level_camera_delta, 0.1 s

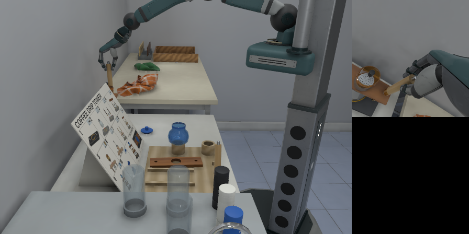R -306 322 1407, 0 100 0, -99 0 11, 14, tips 16 31 125, 24 60 126, 6 61 125. Base. Camera 600, 1 37 93, 100 -2 0

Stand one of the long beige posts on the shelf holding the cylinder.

R500512500500500500486t501512497i498492497m500496498 B500500500
